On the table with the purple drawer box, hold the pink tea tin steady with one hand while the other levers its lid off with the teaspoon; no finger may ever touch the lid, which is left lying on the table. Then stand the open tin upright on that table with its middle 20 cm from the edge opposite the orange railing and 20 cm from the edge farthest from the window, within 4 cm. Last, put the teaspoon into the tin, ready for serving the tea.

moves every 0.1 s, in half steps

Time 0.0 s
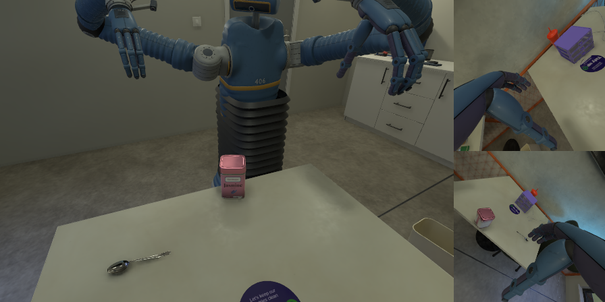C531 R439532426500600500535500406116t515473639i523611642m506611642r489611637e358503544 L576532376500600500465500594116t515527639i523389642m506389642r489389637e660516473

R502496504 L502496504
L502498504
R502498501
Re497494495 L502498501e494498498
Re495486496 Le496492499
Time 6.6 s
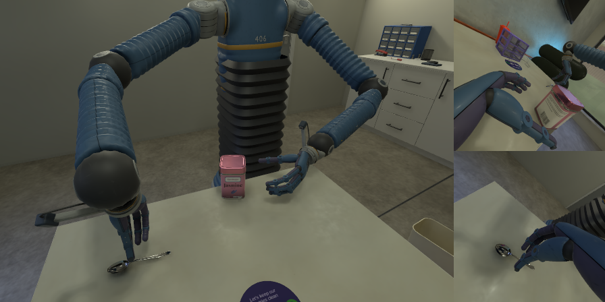C531 R448609334499598482476517596028t515520644i523563642m506563642r490565637e416534434 L531608400402521495495500600116t515525639i523391642m506391642r489391637e667578511

L497502503
hold
R500496503500500500500
hold
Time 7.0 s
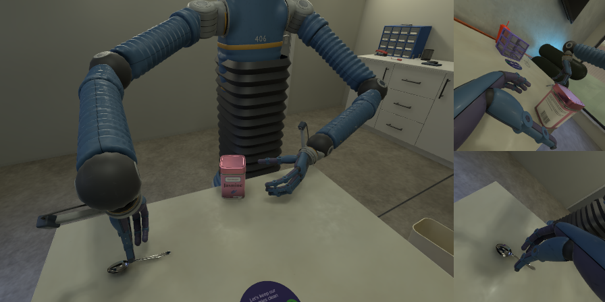C531 R448609334499598482475517595028t515520644i523563642m506563642r490565637e416534434 L531609400402521495495500600116t515525639i523391642m506391642r489391637e667578511

hold
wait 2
R502492504 L502494504
R503490505 L502492507
hold
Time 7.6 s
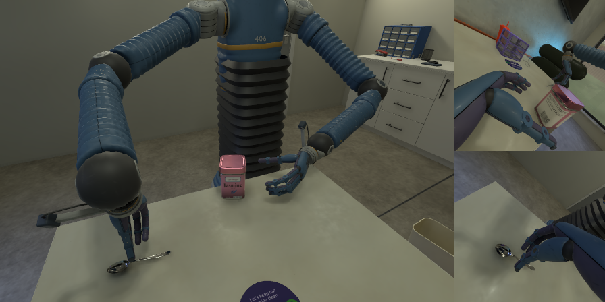C531 R448609335499598482476517596028t515520644i523563642m506563642r490565637e416534434 L531608400402521495495500600116t515525639i523391642m506391642r489391637e667579512

R502494504
hold
hold
R500506503500504500500t500497500i500503500m500502500r500502500 L487500502500498500500
R499516502500510500500 L475502502t500498500i500503500m500502500r500502500
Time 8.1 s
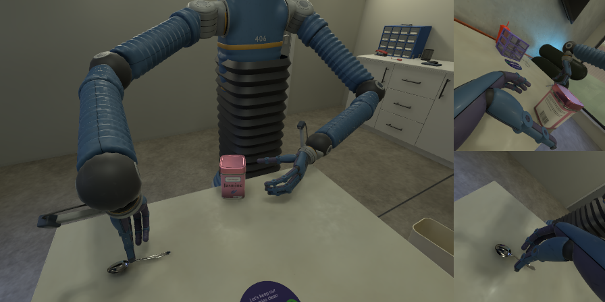C531 R448610335499598483478517596031t515519644i523565642m506564642r490565637e416534434 L529609400402521494494500600116t515525639i523391642m506391642r489391637e666581512

R497528500500514500500m500502500 L458508503500498500500t500496501i500506500m500505500r500505500
R498534499500514500500 L445510500499496502500t500495501m500505500r500505500
R502532501 L436512500t500490503i500505501m500503500
R502522501 L439510500t500499501i500501500m500501500
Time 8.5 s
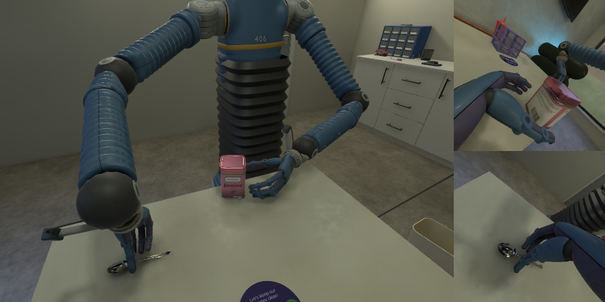C531 R448618334498599483485516597034t515517644i523566642m506566642r490566637e419538433 L517611399402521493493500600105t515517642i523398642m506396642r490396637e653593515

R500514503 L445506500500500500500
R502508504 L452506498i500499500
L463506500
R500500503 L473502501
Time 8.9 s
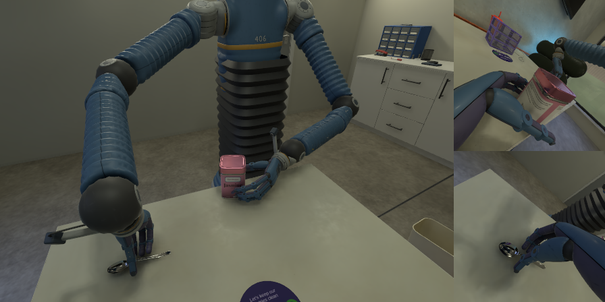C531 R448619334498599483485517597033t515517644i523565642m506565642r490566637e420539433 L508613399402521493493500600109t515520641i523397642m506396642r490396637e643599515

L486500501
hold
Ri499501501m500502501
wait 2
R503500500t500504500i500498501m500498501r500496500 Lt500498500i500503500m500504500r500504500
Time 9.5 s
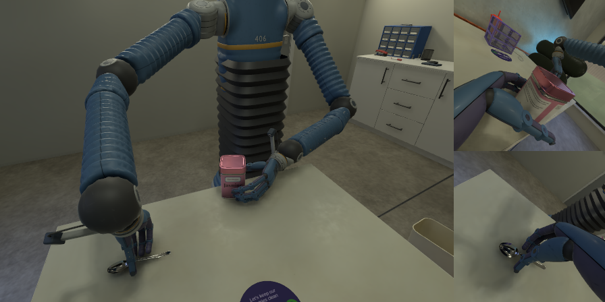C531 R448619334498599483485516597033t515517644i522565642m506565642r490566637e420539433 L506614399402521493493500600109t515520641i523397642m506396642r490396637e641600515

R503502497t500505500i501496501m500496501r500495500 Lt500496500i500505500m500505500r500505500
R504504495497500500500t500505500r500495500 Lt500496500m500505500r500505500
R503506497t500505500i500496500m500495500r500495500 Lt500496500i500505500m500505500r500505500
Rt500505500i500496500m500495500r500495500 Lt500496500i500505500m500505500r500505500
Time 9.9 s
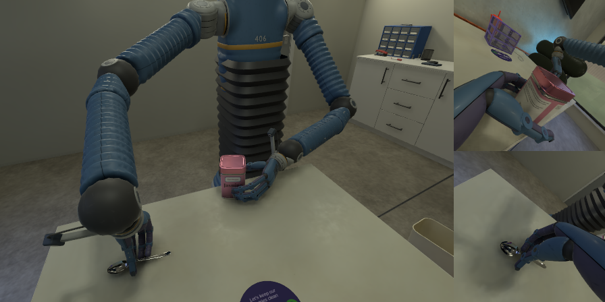C531 R448620333498598483485517597022t515522644i523560642m506560642r490561637e421539433 L507614399402521493493500600098t515516641i523402642m506402642r490402637e641600515

R503504500t500505500i500496501r500495500 Lt500497501i500505500m500505500r500505500
Rt500505500i500497501m500496501r500495500 Lt499497502i500505500m500505500r500505500
Rt500504500i500497501m500497501r500495500 Lt500497500i500505500m500505500r500505500
Rt500504500i500497501m500496501r500495500 Lt500499501i500505500m500505500r500505500
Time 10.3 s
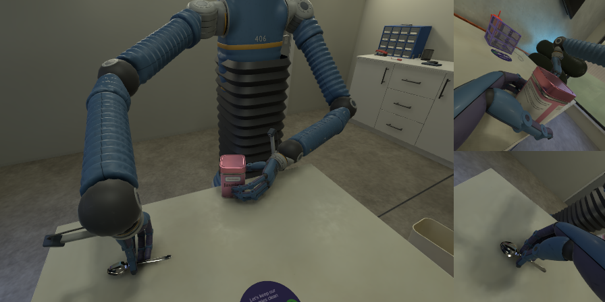C531 R448620333498598482485517597010t515528644i523553641m506553641r490554638e421539433 L506614399402521493493500600088t515512643i523409642m506408642r490408637e641600515

R503502503500500500500t500504500i500497501m500496501r500495500 L500496503t500495498i500505500m500505500r500505500
Rt500499500i500497501m500496501r500495500 Lt500496499i500505500m500505500r500505500
R502502501503500500500i501497501m500501501r500495500 Li500505500m500505500r500505500
R503502500507500501500i501496500r500496500 Lt500497502i500501500m500501500r499500500
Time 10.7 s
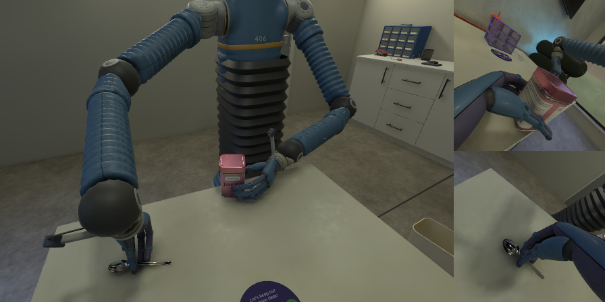C531 R448620333498599484485516598005t515528644i522548642m506549642r490548638e422539432 L506614399402521493493500600086t515513640i523412642m506412642r490411638e641600515

R503502500510500501500t500509500i500498499m500498499r500496500 Lt500478507i499512499m500506499r500502500
R501502498511500502500t502531496i497491494m500493496r500496498 Lt501457507i499523496m500512497r500505499
R503502500511500502500t504551489i495482489m500487494r500494497 Lt502443502i498531493m500517496r501508499
R502500501509502502500t505556485i495479487m500488494r501492496 Li498532493m500518496r500510499
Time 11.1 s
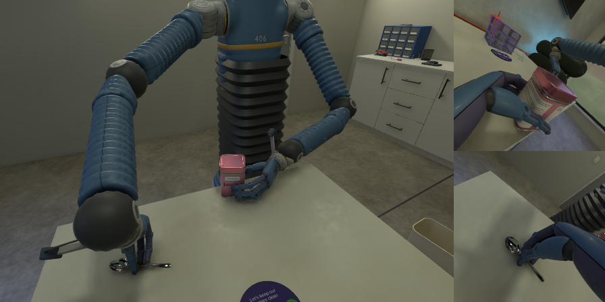C531 R448620333497600491485508599000t516534644i522546641m506547640r489545637e429540429 L506614399402521493493500600077t514504645i523413642m506412642r489411637e641600515

R502500504506502502500i495475486m499486494 Lm500519496
Rt504551484i494474485m498485493 Lr500510499
Rt504549484 Lt502450501
hold
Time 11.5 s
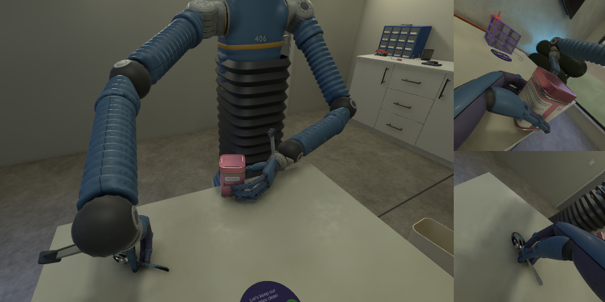C531 R448620333496600494486506599000t516537644i522546641m501545642r490544637e432539428 L506614399402521493493500600076t514503645i523412642m506412642r489411638e641600515

R500502506
hold
Rt501546486i494473484m504487492r501494497
R499494504
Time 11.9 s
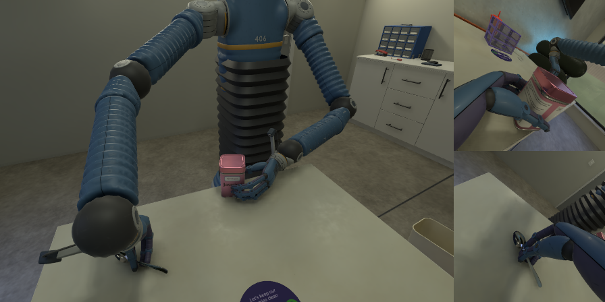C531 R448620333496600494486506599000t517538644i522547641m502544641r490544637e432540428 L506614399402521493493500600074t514501646i523413642m506412642r489411638e641600515

R499486504
R500472506497498500500
R502458507493498499500t505548481i492471484m500486493r500495497
R499448507489500498500t505543483i491473485m500486494r499500500e464480508
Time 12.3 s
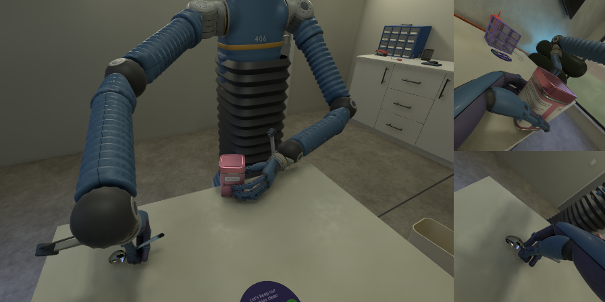C531 R448616333496600492485508599000t515547643i523545642m505542640r490540635e427538430 L506614399402521493493500600074t514501645i523413642m506412642r489411638e641600515

R502446507487500497500t504535488i492476488m500488495r500501501e462478510
R502450504489500498500t503531490i492477488m500490495 Lt503453500
R502460504491500498500
R500474503t500533489r500498499
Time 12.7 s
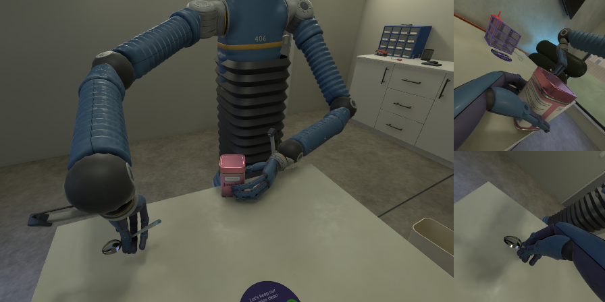C531 R448607333497599483485516598000t518546643i526545643m507540641r490543636e418533433 L507614399402521493493500600075t514502645i523413642m506412642r489411638e641600515

Rm498491495
hold
hold
R513486506496502502500 L502492501
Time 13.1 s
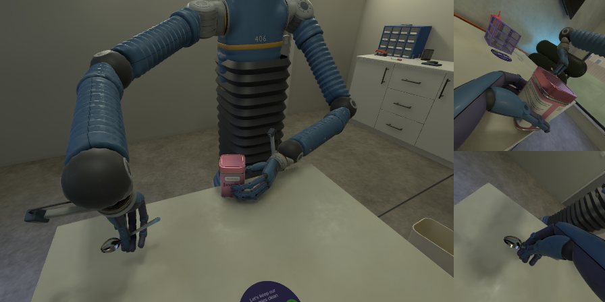C531 R448606333498599483485516598000t518545643i525545643m507540640r490542636e418533433 L506614399402521493493500600075t514502645i523413642m506412642r489411638e641600515

R526476509492504501500t499533490i490475486 L503486497
R546460514487508499500 L509480487500496500500
R562448517484512500500 L515476476500492500500t504453501e482508500
R581434520479514500500 L523478462500486500500e464524511
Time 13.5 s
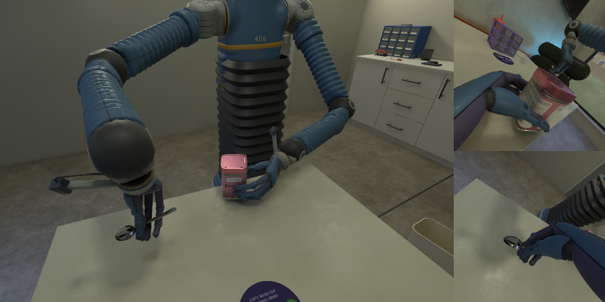C531 R459597335496596473492527596000t518545643i526545643m507540641r490542636e414532435 L509610394403521489489500599074t514501645i523412642m506412642r489412637e639601515

R592428525476516500500t500539487i489473484m498490495 L530480447500480500500e442538518
R597426526474516499500 L535488438499474502500e418550527
R598430524474516499500t500543483i488471481m497488493r500497499 L539492431499470502500e404550528
R602440525474518499500t501548480i487468479m497487492 L536500434500470500500e402540521
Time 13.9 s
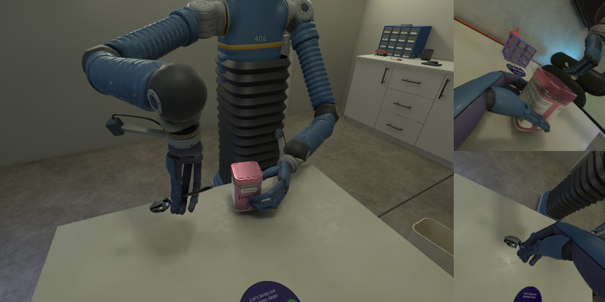C531 R477584338492590458502543590000t517546643i525544643m507540641r490542636e412530435 L516609381406521474473500596075t515502645i523412642m506412642r489412637e625610521

R608452525474518499500t500545482i488470480 L534506442500474500500
R612466526476518500500t501540485i489473483m499489494 L527512457500480500500t503454501i498534493r501510499
R617478527476518500500t502539486r501496498e545512478 L518514470500488500500
R621486528473516501500r501495498e549510477 L510514482
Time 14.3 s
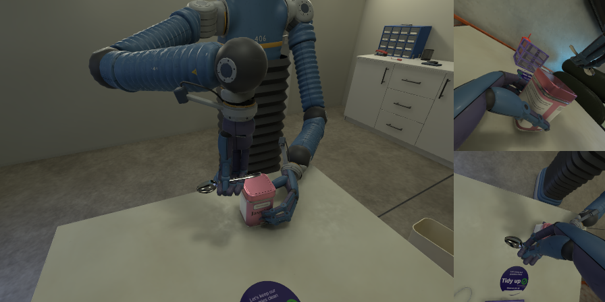C531 R503576343483579441515561578000t514548642i524544642m504537639r490543637e418531432 L522613370410521461460499592072t515500646i523412643m506412642r490412637e613614523

R621488528473516501500i490473483m501492496 L507510492497496500500
R618492531474516499500t504534488i490474484m502493496 L503506500
R612498536476516500500t502528491i491475486m501494497r500495498 L500506503
R605506541479514500500i490474485r500497498
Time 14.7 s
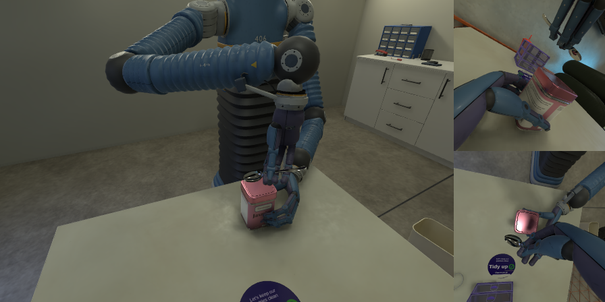C531 R527575349475567430523574563000t518548643i525544643m507537640r490542637e431534427 L522613369411520459459501591073t516500646i524413643m507412642r490412637e611615523

R598514545480512499500t497529490r500497499 L500504500503500500500
R590520552482512500500i490473484
R583526554483510501500i490473484
R569530546486508501500m499495497
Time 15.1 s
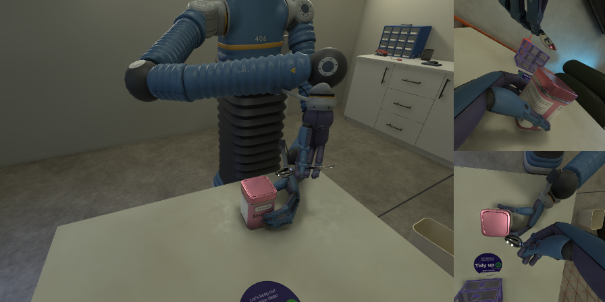C531 R546580359469557424527582551000t517548643i524544643m506537639r490543637e444540424 L522613369411520459459501591073t516500646i524413643m507412642r490412637e611614523

R552536537489508498500t499530490r500495498 Lt501456500
R532540525493504499500i490473483
R514544515496502499500t501531490e510518504
R500542506i490473483r501494497 Lt501456501r500509500
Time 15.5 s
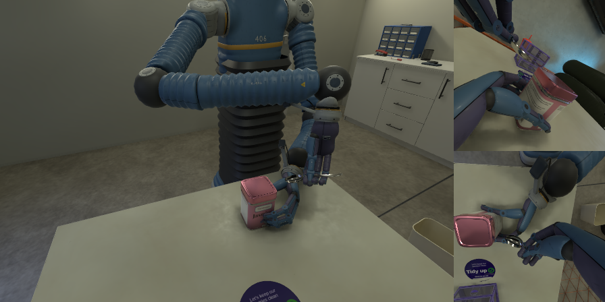C531 R551589363467554423530584545000t515550643i524544642m505537639r489543637e449545424 L522614369411521459459501591076t516503645i524413643m507412642r490412637e611615523

R496538502
R496528499
R497518500
R499508502t500529489i489472482
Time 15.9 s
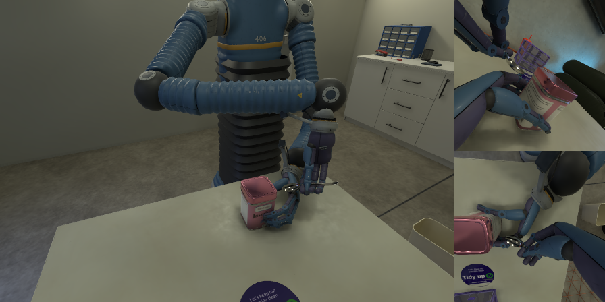C531 R550595363467554423530584546000t516550643i524544642m505536639r490542637e448547426 L522614369411521459459501591077t516504644i524413643m507412642r490412638e611615523

hold
hold
R496498499m500497499 Lt501455502
R490500496500500503500
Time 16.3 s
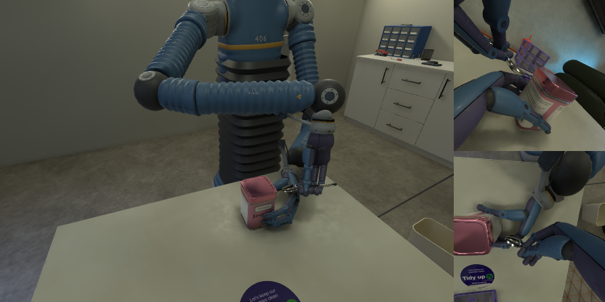C531 R549596363467554423530584546000t515549643i524544642m505536639r490542637e448547426 L522614369411521459459501591077t515504644i524413643m507412642r490412638e611615523

R482504493
R478506489
R477506490
R480500493499500502500i489471482m501498500
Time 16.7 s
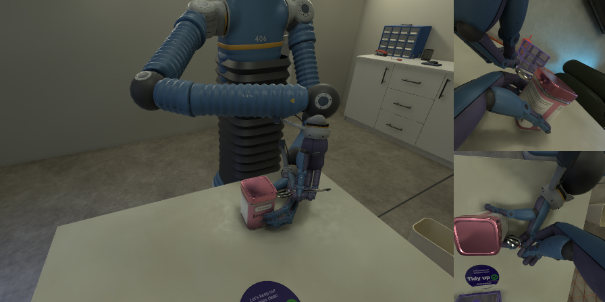C531 R545598360466554423529584546000t515549643i524544642m505536639r490542637e445547427 L522614369411521459459501591077t515504644i524413643m507412642r490412638e611615523

R485496495500500503500
R491492498500500503500
R493488499500502506500t500535486i488468479m500497500 L503504503
R494482500501500508500t500540483i487466476m500496499r501495498
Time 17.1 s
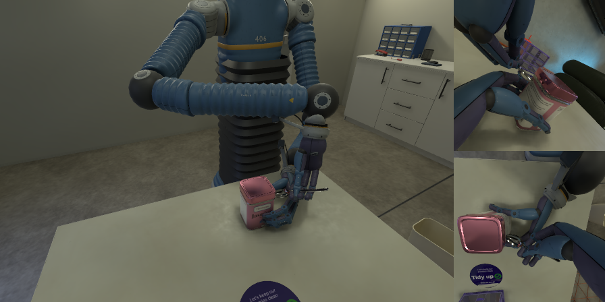C531 R543596360464553423527585546000t516549643i524544643m505536639r490540636e444547426 L522613369411521459459502591077t515504644i524413643m507412642r491412638e611614522

R494480500499500510500t501543481i486465474
R494482500499500510500i487464474
R494484500501500511500t500543481r500498499
R494484500501498511500
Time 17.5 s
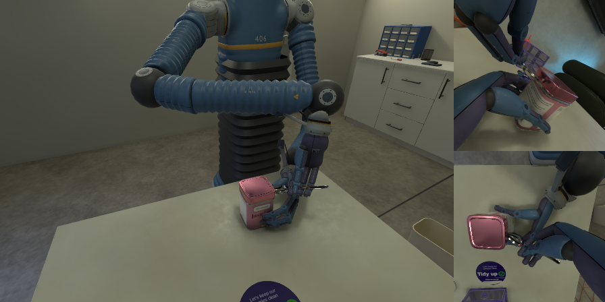C531 R542594360461551423522586546000t517551642i525546642m506536639r490539636e446545425 L521613369411521459459502591077t515504644i524413643m507412642r491411638e611614522

R493484499499498510500t500541482i486463474m499491495
R494484500499500510500t499540482i486461473
R496486502r500499500
Rt505539483i488465478r500498499
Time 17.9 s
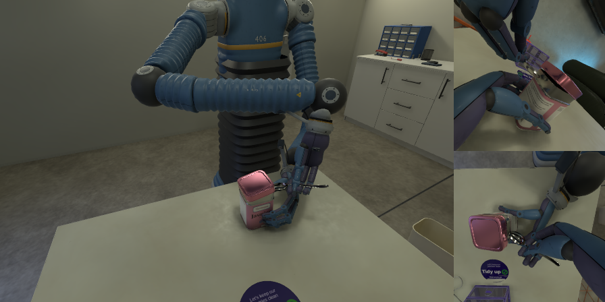C531 R541592360458549423518587545000t515552642i524546642m505534636r490539636e447543424 L521613369411521459459502591077t515504644i524413643m507412642r491412638e611614522

Rt504539483i487464476r500498499 Lt502456502m498518496
hold
hold
R499494502500496500500
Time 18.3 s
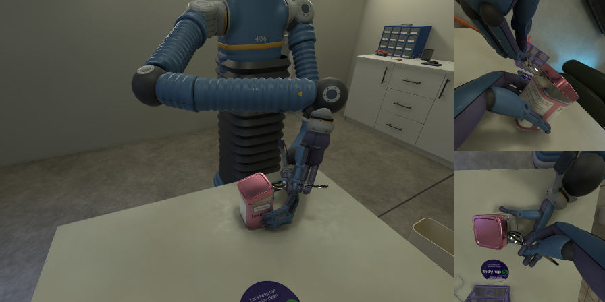C531 R542591360458549423518587546000t516553642i524546642m505535637r490539636e448543424 L521613369411521459459502591077t515504644i524413643m507412642r491412638e611614522

R499490502498494499500
R500482503498492496500
R500476506500490494500
R498474506499492492500r500496498
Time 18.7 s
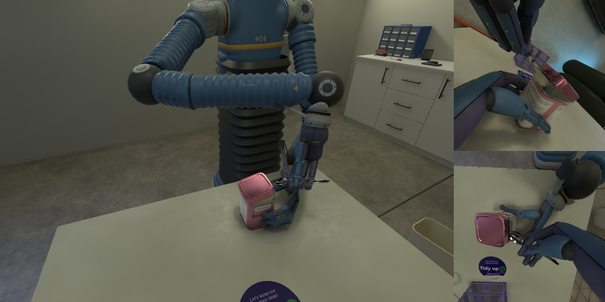C531 R542588360464550421519587546000t516553642i524546642m505535637r490540636e445542425 L522614369411521459459501591077t515504644i524413643m506412643r491412638e611614522

R495476503499494489500
R489476501499496483500
R479478500499498480500t503538483i487464476r501494497
R472480499498500477500
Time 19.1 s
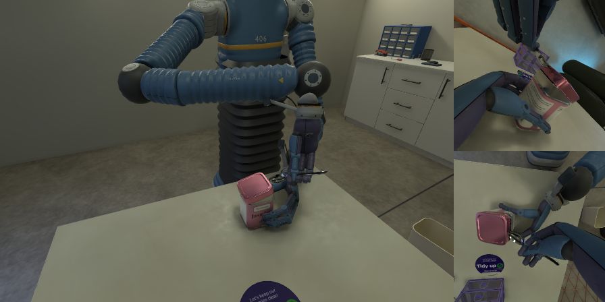C531 R540584360472553420530584546000t515553642i524546642m505535637r490539636e438542427 L521613369411520459459502591077t515504644i524413643m506412643r491412638e611614522

R466482497500500476500
R463484497498498475500
R460488497498498475500
R459492496500498479500 Lt501447501i496531493m499517496r499508499
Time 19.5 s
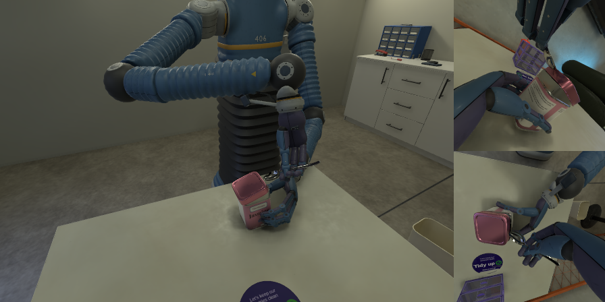C531 R534581359483557420546577545000t515553642i524545642m505534637r490539636e425542432 L520612369411521459459502591077t517504644i525413643m506412642r491411638e610614522

R457496495500498484500t506541481i490471484r500497498
R457500495499498489500
R459502496499498492500
R463504497500498494500
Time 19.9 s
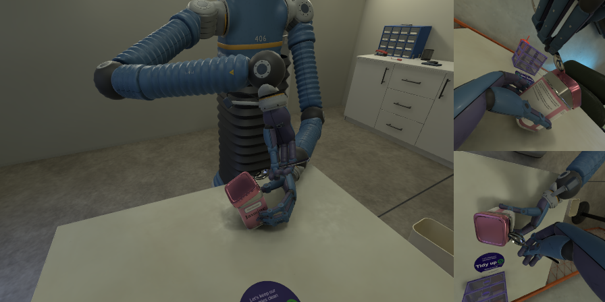C531 R528579359488559420553572545000t515554642i524545643m505535638r489541636e415542437 L519612369411520459459502591072t520499646i524413643m507412642r491411638e609614522

R471506496498498496500
R480506499
hold
hold
hold
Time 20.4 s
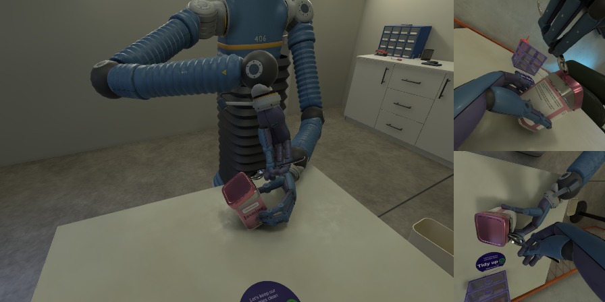C531 R526579358490559420554571545000t515554642i524545643m505535638r489541636e412541438 L519611369411520460459502591072t520499646i524413643m507412642r491411638e609614521

R496508502
R503508503499498504500
R510508504
R517506504500498506500
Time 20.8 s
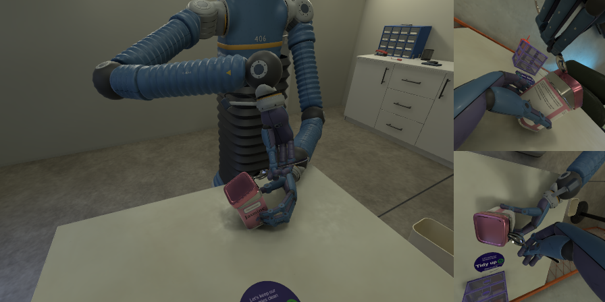C531 R528579359489559420553572545000t515554642i524545643m505535638r489541636e414542437 L520612369411520460459502591072t520499646i524413643m507412643r490411638e610614522

R522504506500498506500
R524502505498498506500
R524502505499498507500
R526502507499500510500
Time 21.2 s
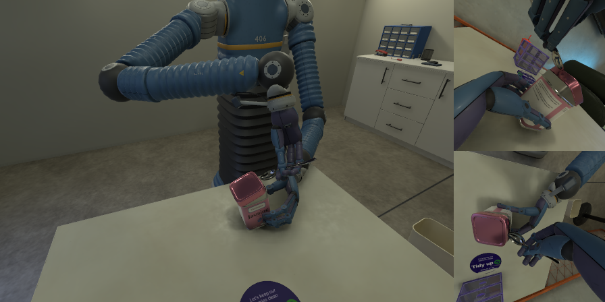C531 R533580359487558420550574545000t515554642i524545643m505535638r490541636e420543435 L522613369411520460459501591072t519499646i524413643m506412643r490412638e611614522

R528504508499500510500
R530504508499500510500
R529500506499500510500 Lt501452498
R530500505499500510500
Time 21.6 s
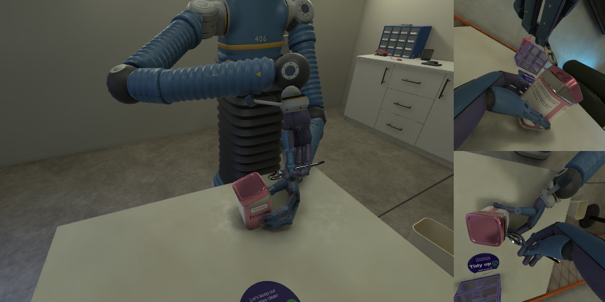C531 R539581360482557420544578545000t515554642i524545643m505535638r490541636e427543431 L522614369411520460459501591073t517500645i523412643m506411643r489412638e612614522

R528504498501508511500e547498480
R526508488502516513500
R522508477502526513500
R521510470502532513500
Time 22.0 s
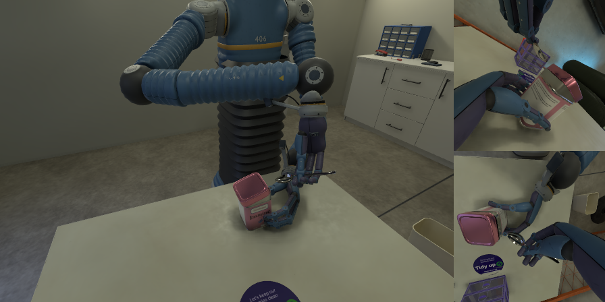C531 R543584357466556424543581540000t515554642i524545643m505535638r490541636e439543427 L522614369411520460459501591075t518501645i523411643m505411643r489411638e611615522

R518510468502534513500t505540481i489471482r501496498
R510510467502534513500 Lt502450500r500507499
R500512466505534512500
R490514465505534512500
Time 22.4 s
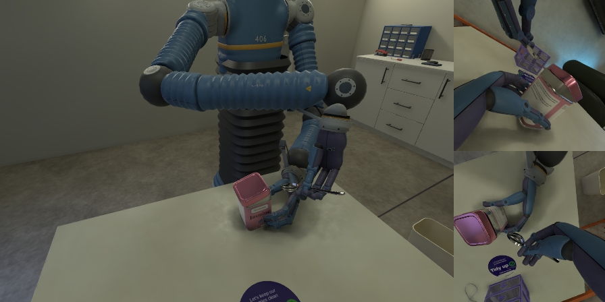C531 R543586350445554436544584533000t515555642i525545643m505535638r490541636e454543423 L522614369411520460459501591074t518499645i523411643m505411643r489411638e611615523

R483514464505534512500
R482512466506534511500
R485508471505528510500
R490506481503520508500
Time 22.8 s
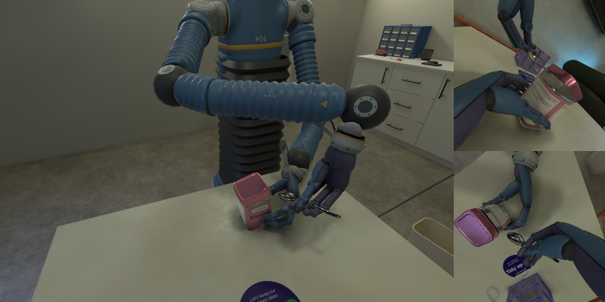C531 R538590343426551455544586525000t515555642i525545643m505535638r490542636e464543421 L522614369411520459459501591073t518499645i523411643m505411643r489411638e611615523

R495502490502510504500
hold
hold
hold
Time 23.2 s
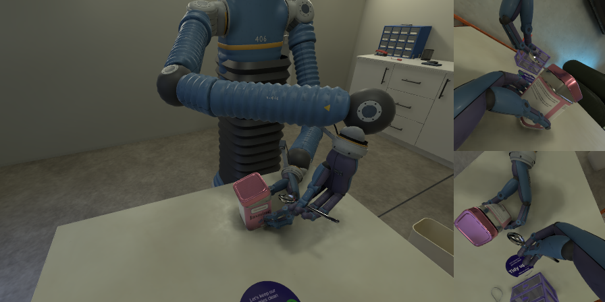C531 R538590342425550458544586525000t515555642i525545643m505535638r490542636e467543421 L522614369411520459459501591073t518499645i523411643m505411643r489411638e611615523

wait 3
R500498503
hold
hold
R502496501
hold
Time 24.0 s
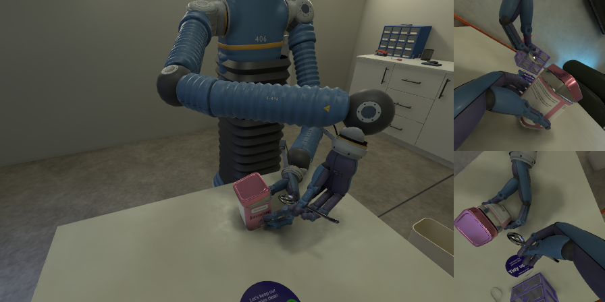C531 R538590342425550457544586525000t515555642i525545643m505535638r490542636e467543421 L522614369411520459459501591073t518499645i523411643m505411643r489411638e611615523

R499496502
R492498501498502499500
R484500500497502497500
R479502500497504497500
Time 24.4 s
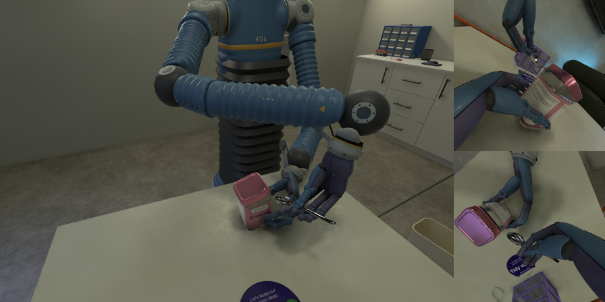C531 R536591342425550458545586523000t515555642i525545643m505535638r490542636e465543421 L522614369411520459459501591073t518499645i523411643m505411643r489411638e611615523

R476502500498504496500
R476502497498502496500
R477500502497502497500
R485498508
